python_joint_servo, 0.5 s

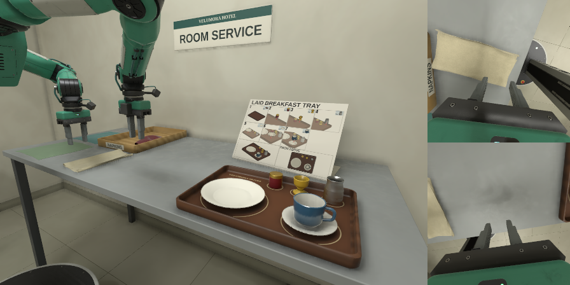R joints 82 83 -113 135 -114 69 -123, 342 -368 162, 0 1 -100, 0 -100 -1, 35. L joints 69 6 -108 117 -118 82 30, 296 -64 112, -1 0 -100, -100 -7 1, 50. Torso joints 788. Base. Camera -182 -993 335, 83 49 -25, 51 -86 0
right.servo_j([1.431, 1.448, -1.980, 2.359, -1.992, 1.200, -2.147])
right.gripper.move(0.035)
left.servo_j([1.209, 0.103, -1.893, 2.044, -2.055, 1.438, 0.532])
left.gripper.move(0.050)
torso.move(0.788)
base.move(0.000, 0.000, 0.000)

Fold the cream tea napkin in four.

left.servo_j([1.212, 0.102, -1.907, 2.067, -2.063, 1.432, 0.496])
